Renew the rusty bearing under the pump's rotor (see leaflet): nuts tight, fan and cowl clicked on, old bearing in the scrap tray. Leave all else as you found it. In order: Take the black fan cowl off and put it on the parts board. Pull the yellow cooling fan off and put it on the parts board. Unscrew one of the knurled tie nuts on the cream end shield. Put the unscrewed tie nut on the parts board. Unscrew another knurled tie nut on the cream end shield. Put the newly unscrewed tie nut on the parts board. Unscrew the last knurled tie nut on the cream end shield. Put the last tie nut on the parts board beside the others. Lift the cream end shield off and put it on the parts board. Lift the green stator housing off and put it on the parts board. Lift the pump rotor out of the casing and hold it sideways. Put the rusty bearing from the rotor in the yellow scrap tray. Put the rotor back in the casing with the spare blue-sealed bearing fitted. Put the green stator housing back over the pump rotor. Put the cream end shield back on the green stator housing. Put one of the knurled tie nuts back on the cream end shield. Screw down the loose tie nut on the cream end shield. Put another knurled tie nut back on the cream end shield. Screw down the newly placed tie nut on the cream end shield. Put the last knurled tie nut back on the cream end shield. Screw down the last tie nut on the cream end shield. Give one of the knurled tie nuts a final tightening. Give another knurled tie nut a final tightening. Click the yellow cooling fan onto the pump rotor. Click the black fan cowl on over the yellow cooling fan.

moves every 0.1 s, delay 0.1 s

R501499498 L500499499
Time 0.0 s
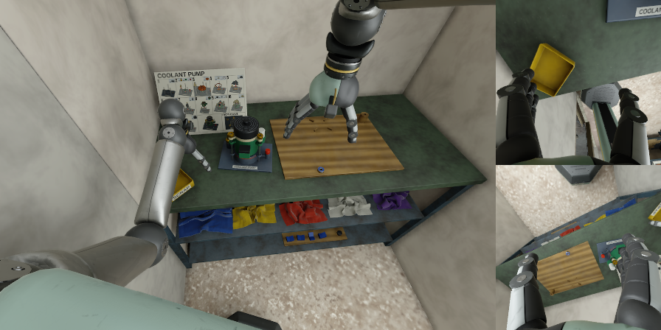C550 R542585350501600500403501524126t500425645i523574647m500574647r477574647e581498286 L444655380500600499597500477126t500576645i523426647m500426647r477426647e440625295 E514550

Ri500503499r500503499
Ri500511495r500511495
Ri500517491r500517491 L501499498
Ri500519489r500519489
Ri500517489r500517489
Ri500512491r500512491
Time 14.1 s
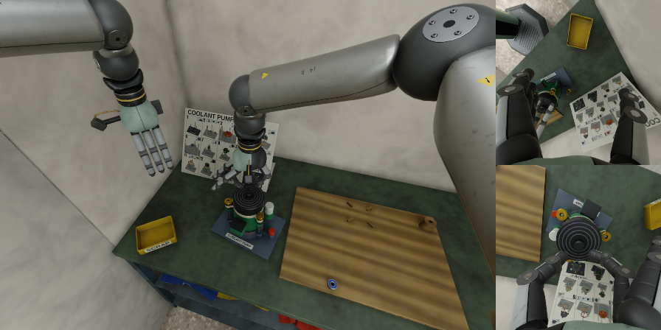C545 R500627358501600500400501495032t500474645i523603629m500524646r477603629e556523317 L435597362500600500448500585126t500576645i523426647m500426647r477426647e400511297 E499545

hold
hold
hold
hold
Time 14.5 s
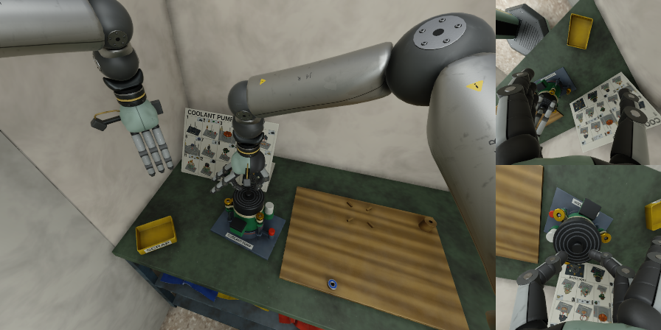C545 R500629358500600500400500495032t500474645i523603629m500524646r477603629e555524318 L435597362500600500448500585126t500576645i523426647m500426647r477426647e400511297 E499545

hold
R502499499
R502499500
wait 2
R501500498
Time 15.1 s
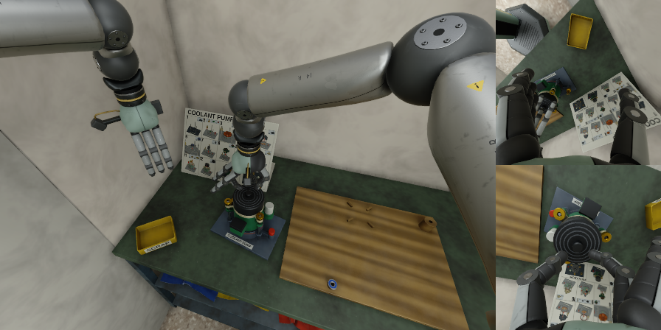C545 R500629358500600500400500495032t500474645i523603629m500524646r477603629e555524318 L435597362500600500448500585126t500576645i523426647m500426647r477426647e400511297 E499545

hold
R501504499
R502512500500500501500
R503518501
R503519500
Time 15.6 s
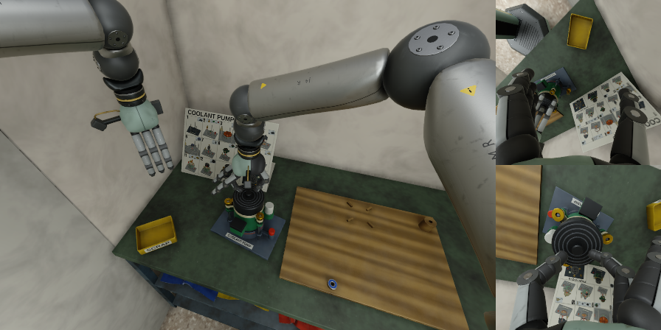C545 R500633359500600500400500495032t500474645i523603629m500524646r477603629e555526319 L435597362500600500448500585126t500576645i523426647m500426647r477426647e400511298 E499545

R501515499
R500506499500500500500
hold
hold
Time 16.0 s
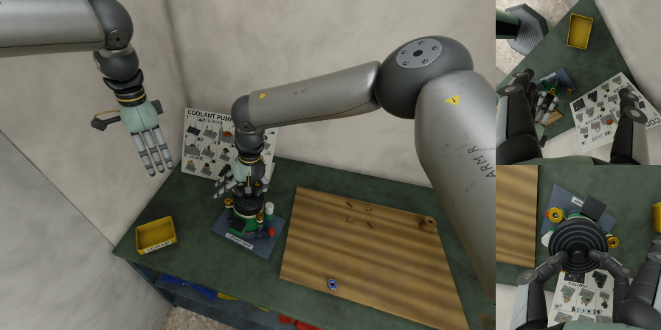C545 R500638359500600500400500495032t500474645i523603629m500524646r477603629e555530320 L435597362500600500448500585126t500576645i523426647m500426647r477426647e400511297 E499545

hold
Rt500503500m500497500
Rt500507500m500493500
Rt500510500m500490500
Rt500506500m500495500
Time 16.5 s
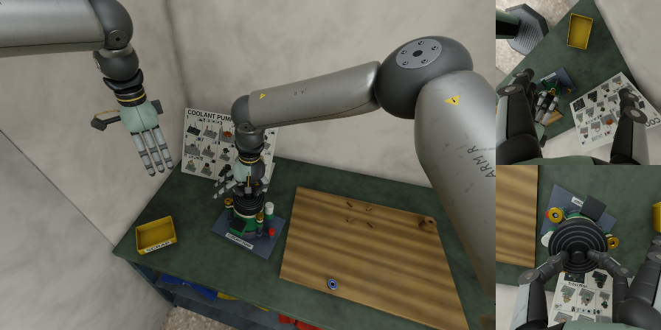C545 R500638359500600500400500495025t500477645i523603629m500520647r477603629e555530320 L435597362500600500448500585126t500576645i523426647m500426647r477426647e400511297 E499545

Rt500509497i500498502m500486495r500498502
Rt500521490i500494505m500468482r500494505
Rt500532481m500454466
Rt500533480i500494505m500453464r500494505
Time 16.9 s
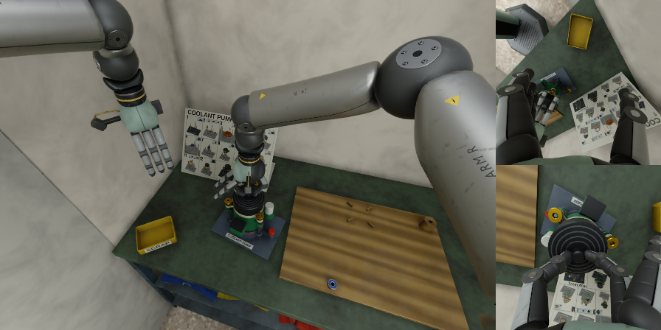C545 R500638359500600500400500495016t500482644i523599632m500515646r477599632e555530320 L435597362500600500448500585126t500576645i523426647m500426647r477426647e400511297 E499545

Rt500534480i500494505m500453465r500494505
Ri500494505r500494505
Ri500493505r500493505
hold
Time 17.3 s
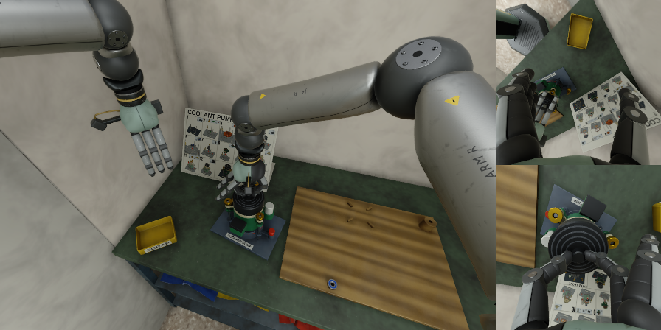C545 R500638359500600500400500495015t500483644i523593637m500515645r477593637e555530320 L435597362500600500448500585126t500576645i523426647m500426647r477426647e400511297 E499545

hold
Ri500497501r500497501
hold
Ri500496502r500496502
Ri500494503r500494503
Ri500493504r500493504
R501497498
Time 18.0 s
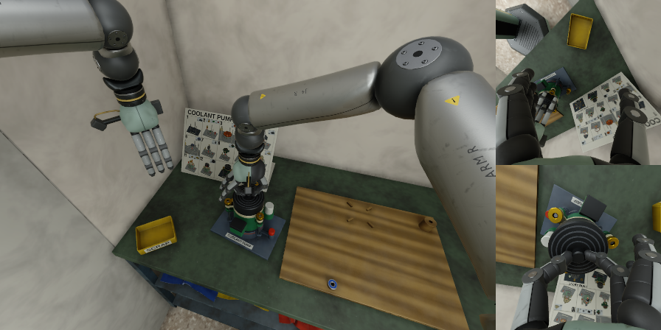C545 R500638359500600500400500495015t500483644i523585642m500515645r477585642e555530320 L435597362500600500448500585126t500576645i523426647m500426647r477426647e400511297 E499545

hold
R501496498
hold
hold
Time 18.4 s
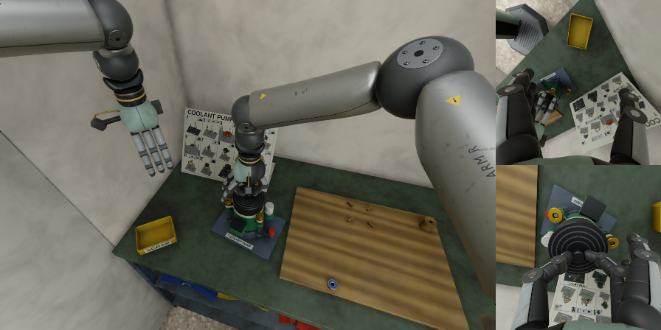C545 R500638359500600500400500495015t500483644i523579645m500515645r477579645e555530319 L435597362500600500448500585126t500576645i523426647m500426647r477426647e400511297 E499545

R501494498
R501491498e496494498
R501488498
R502489498
R502484499
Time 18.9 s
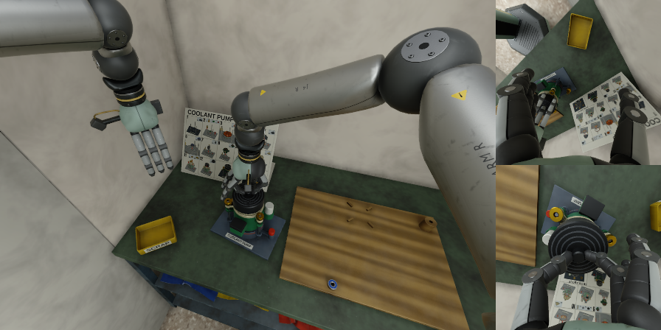C545 R500635359500600500400500495014t500483643i523579645m500515645r477579645e555527319 L435597362500600500448500585126t500576645i523426647m500426647r477426647e400510297 E499545

R503477499
R510475493
R520478485500501500500
R532487476500502500500
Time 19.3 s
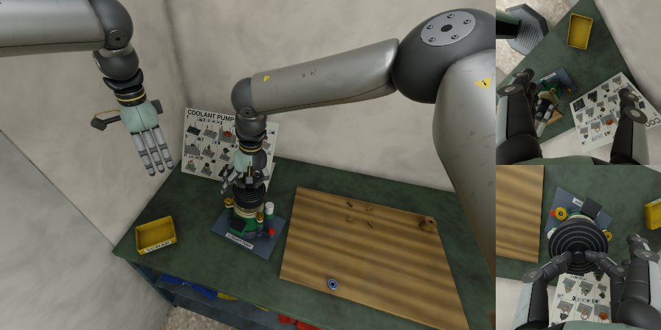C545 R502626358500600500400500495014t500483643i523579645m500515645r477579645e558522317 L435597362500600500448500585126t500576645i523426647m500426647r477426647e400511297 E499545

R540498470500502500500e541493493
R543508468500503500500e542497492
R542513470500503500500e540502492
R539519471499504500500e537507493
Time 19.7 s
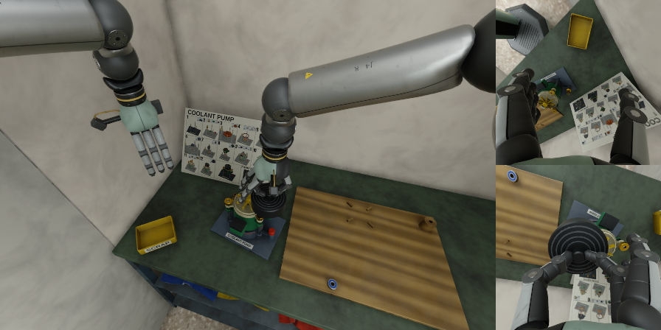C545 R517625347500600500400500498014t500483643i523579645m500515645r477579645e575518314 L435597362500600500448500585126t500576645i523426647m500426647r477426647e400511298 E499545

R538524472499504500500
R535528473500504500500e534522495
R532532475500504499500e532531497
R528538478500504499500e529537498
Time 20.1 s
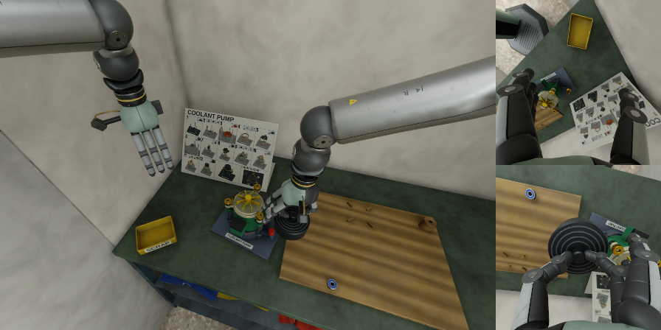C545 R533636335499600500400499504014t500483643i523579645m500515645r477579645e592523311 L435597362500600500448500585126t500576645i523426647m500426647r477426647e400511298 E499545

R525541482500504500500e527546497
R520545485500503500500e522548497
R515547488500503500500e511542499
R509545492e505540500
